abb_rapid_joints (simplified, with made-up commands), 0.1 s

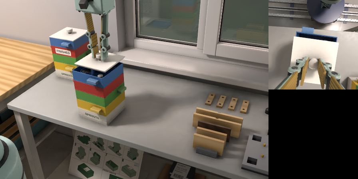R joints 13 13 126 0 42 -9, 550 -119 267, 0 0 -100, 6 100 0, 28. Torso joints 37. Base. Camera -321 -714 739, 76 39 -52, 44 -90 -3
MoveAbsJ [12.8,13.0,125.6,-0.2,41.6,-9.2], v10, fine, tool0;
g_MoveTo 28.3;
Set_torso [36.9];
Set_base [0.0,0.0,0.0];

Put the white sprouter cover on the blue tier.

MoveAbsJ [13.1,12.2,127.5,-0.2,40.4,-9.5], v150, fine, tool0;
g_MoveTo 21.8;
Set_base [0.1,0.0,0.0];
